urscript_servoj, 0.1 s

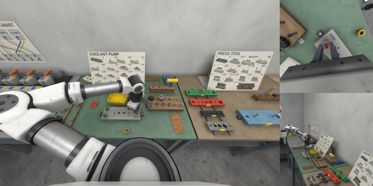R joints -74 105 92 139 82 77 53, 556 20 63, 1 0 -100, -88 47 -1, 23. Torso joints 637. Base. Head 0 49. Camera 248 0 575, 66 0 -75, 0 -100 0
servoj([-1.2865, 1.8316, 1.6003, 2.4320, 1.4240, 1.3493, 0.9334])
rq_move(202)
set_torso([0.637])
set_base([0.000, 0.000, 0.0000])
set_head([0.0007, 0.8496])

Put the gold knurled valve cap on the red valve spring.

servoj([-1.2971, 1.8476, 1.5543, 2.4286, 1.3789, 1.3674, 0.9441])
set_base([0.000, 0.000, 0.0001])
